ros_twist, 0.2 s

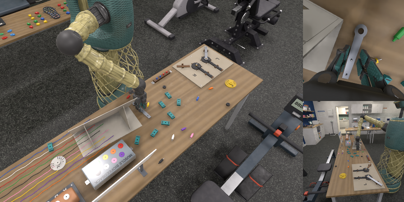R 565 -393 31, 0 1 -100, 24 97 1, 32. Base. Camera 1103 -1085 1232, -33 51 -79, 84 55 0

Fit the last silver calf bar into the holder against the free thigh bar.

twist: {linear: {x: -0.003, y: -0.001, z: -0.046}, angular: {x: 0.00, y: 0.00, z: 0.00}}
gripper: {position: 0.032}
cmd_vel: {linear: {x: 0.000, y: 0.000}, angular: {z: 0.00}}
